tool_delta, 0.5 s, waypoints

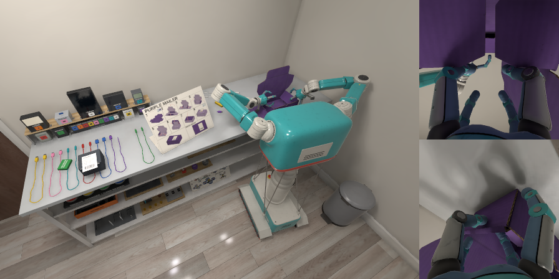R 656 912 1296, -23 83 50, -91 0 -42, 25, tips 0 -13 117, 73 0 121, 0 25 122, -54 0 118. L 461 864 1241, 88 12 46, -40 72 57, 59, tips 0 38 122, 39 0 122, 0 -34 122, -34 0 122. Base. Camera 973, 0 73 69, 100 0 0

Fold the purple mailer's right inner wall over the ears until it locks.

R500500502500500500497t500501500i500500500m500499500r500500500 L501502501500499500501t500500500i497500501m500498501r498500501 B500500500
